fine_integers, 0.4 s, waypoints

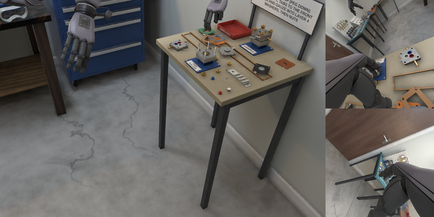R 339 -368 261, -13 -48 -87, 90 -42 10, 96, tips 15 -12 123, 26 105 124, 5 106 125, -16 106 122, -40 102 103. L 299 383 125, 7 4 -100, -19 98 2, 68, tips 15 -7 125, 24 -91 126, 5 -89 125, -11 -40 66, -27 -38 59. Base. Camera 1108 -761 797, -52 53 -66, 70 72 3
33879,-36790,26139,23236,14489,-5320,9600,1501,-1206,12306,2592,10544,12443,500,10634,12532,-1610,10619,12174,-3972,10203,10318,29919,38309,12483,-2860,30528,477,6822,1528,-652,12455,2448,-9065,12572,500,-8884,12524,-1132,-4023,6591,-2705,-3761,5895,0,0,0

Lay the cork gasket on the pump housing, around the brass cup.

33879,-36821,26165,23223,14483,-5329,9600,1499,-1201,12307,2592,10539,12445,500,10631,12533,-1610,10615,12175,-3972,10200,10320,27111,42406,8822,-3930,30814,792,6943,1521,-475,12456,2450,-8881,12572,500,-8832,12526,-1136,-3963,6583,-2702,-3743,5974,-6,-10,-4
